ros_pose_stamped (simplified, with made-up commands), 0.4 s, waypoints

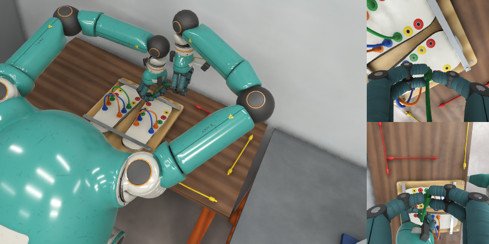R 444 -171 1017, -4 -15 -99, -100 -4 5, 5, tips 0 -13 130, 12 9 131, -12 9 130. L 473 -53 884, 0 0 -100, 80 -60 0, 4, tips 0 14 129, 12 -8 130, -12 -8 130. Base. Camera -280 -398 1752, 62 17 -76, 43 -89 15
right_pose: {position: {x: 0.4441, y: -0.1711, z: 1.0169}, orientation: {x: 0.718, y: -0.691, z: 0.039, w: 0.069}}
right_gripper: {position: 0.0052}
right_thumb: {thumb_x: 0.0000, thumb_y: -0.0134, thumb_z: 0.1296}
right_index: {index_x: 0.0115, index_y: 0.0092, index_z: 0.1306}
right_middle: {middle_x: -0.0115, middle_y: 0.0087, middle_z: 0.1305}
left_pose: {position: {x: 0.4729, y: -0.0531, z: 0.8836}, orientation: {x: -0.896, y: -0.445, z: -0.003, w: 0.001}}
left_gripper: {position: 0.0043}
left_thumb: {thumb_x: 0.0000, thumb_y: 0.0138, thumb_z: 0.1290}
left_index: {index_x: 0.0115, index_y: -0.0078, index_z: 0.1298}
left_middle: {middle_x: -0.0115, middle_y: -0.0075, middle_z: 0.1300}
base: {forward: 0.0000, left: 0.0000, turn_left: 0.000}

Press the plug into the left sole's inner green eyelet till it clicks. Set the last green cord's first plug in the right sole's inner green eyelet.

right_pose: {position: {x: 0.4268, y: -0.1540, z: 0.9750}, orientation: {x: 0.693, y: -0.720, z: 0.018, w: 0.032}}
right_gripper: {position: 0.0000}
right_thumb: {thumb_x: 0.0000, thumb_y: -0.0077, thumb_z: 0.1269}
right_index: {index_x: 0.0115, index_y: 0.0037, index_z: 0.1278}
right_middle: {middle_x: -0.0115, middle_y: 0.0031, middle_z: 0.1273}
left_pose: {position: {x: 0.4627, y: -0.0413, z: 0.8745}, orientation: {x: -0.962, y: -0.270, z: 0.032, w: 0.007}}
left_gripper: {position: 0.0000}
left_thumb: {thumb_x: 0.0000, thumb_y: 0.0091, thumb_z: 0.1266}
left_index: {index_x: 0.0115, index_y: -0.0048, index_z: 0.1289}
left_middle: {middle_x: -0.0115, middle_y: -0.0029, middle_z: 0.1280}
base: {forward: -0.0001, left: -0.0001, turn_left: 0.000}
